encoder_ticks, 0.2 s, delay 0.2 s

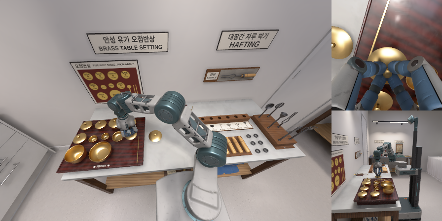R joints 23 -84 42 71 -1 68 -5, 443 353 151, -1 -1 -100, 39 92 -1, 10, tips 0 -14 157, 16 0 157, 0 15 157, -13 0 157. Torso joints 589. Base. Camera 20 156 782, 69 -7 -72, -9 -100 0
2314,1089,2528,2852,2042,2820,1987,10,0,-14,157,16,0,157,0,15,157,-13,0,157,589,0,0,2048

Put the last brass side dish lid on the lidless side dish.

2130,1247,2636,2665,2054,2888,1984,0,0,0,149,-7,0,144,0,-6,144,8,0,145,589,0,0,2048
